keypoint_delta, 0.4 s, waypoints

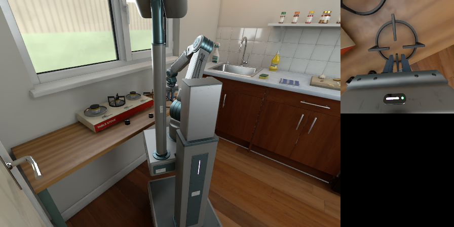R 4 544 1239, -5 100 8, 90 1 43, 20. Base. Camera 605, 0 48 88, 100 0 0

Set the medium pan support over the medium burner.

R500499500517501509481501491
